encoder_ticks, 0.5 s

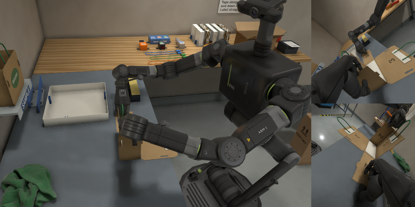R joints 43 41 -23 77 88 -86 -68, 512 -282 -2, 2 11 -99, 19 98 11, 19, tips 16 23 107, 17 70 108, 6 44 75, -10 40 66, -22 39 60. L joints 76 13 -44 54 95 -91 -67, 574 28 138, -3 -20 -98, 19 96 -21, 17, tips 17 -24 106, 17 -70 108, 7 -43 74, -10 -40 66, -22 -39 59. Torso joints 241. Base. Camera 790 704 799, -33 -75 -58, -93 37 5
2536,2517,1787,2922,3046,1065,1278,19,16,23,107,17,70,108,6,44,75,-10,40,66,-22,39,60,2912,2192,1545,2658,3130,1014,1288,17,17,-24,106,17,-70,108,7,-43,74,-10,-40,66,-22,-39,59,241,0,0,2048

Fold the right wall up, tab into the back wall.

2550,2520,1789,2946,3051,1052,1313,18,18,24,107,17,70,107,6,44,74,-11,40,66,-21,39,59,2910,2191,1543,2657,3129,1015,1288,18,17,-24,107,17,-69,107,7,-43,76,-10,-41,67,-22,-39,59,240,0,0,2048
